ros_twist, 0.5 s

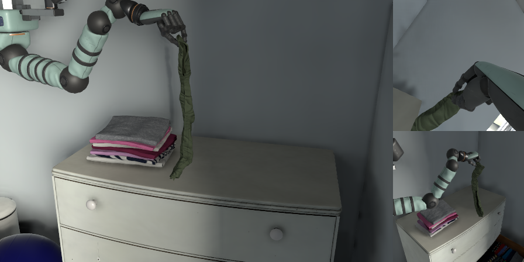R 755 -156 1325, 59 -8 -80, 79 -11 60, 0, tips 15 34 124, 21 54 125, 5 44 68, -11 41 61, -27 39 54. Base. Camera 1130 -1313 1447, -26 91 -32, 96 27 1

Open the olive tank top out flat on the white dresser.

twist: {linear: {x: 0.000, y: 0.000, z: 0.000}, angular: {x: 0.00, y: 0.00, z: 0.00}}
gripper: {position: 0.000}
thumb: {thumb_x: 0.000, thumb_y: 0.000, thumb_z: 0.000}
index: {index_x: 0.000, index_y: 0.000, index_z: 0.000}
middle: {middle_x: 0.000, middle_y: 0.000, middle_z: 0.000}
ring: {ring_x: 0.000, ring_y: 0.000, ring_z: 0.000}
little: {little_x: 0.000, little_y: 0.000, little_z: 0.000}
cmd_vel: {linear: {x: 0.000, y: 0.000}, angular: {z: 0.000}}
